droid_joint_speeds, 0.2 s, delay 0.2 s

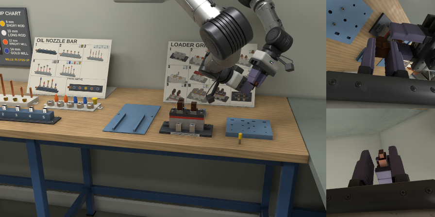R joints 53 35 -119 117 -28 -59 -80, 364 -57 189, 68 48 -55, -56 83 3, 28. L joints 68 15 -109 84 108 -57 4, 395 -31 206, -46 -32 -83, -68 -48 56, 20. Torso joints 603. Base. Camera 298 -1309 573, -17 92 -36, 98 18 0

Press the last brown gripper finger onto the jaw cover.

[-0.16, 0.27, 0.31, -0.03, 0.64, 0.42, 0.77, 0.66, 0.00, 0.00, 0.00, 0.00, 0.00, 0.00, 0.00, 1.00, 0.000, 0.000, 0.000, 0.00]
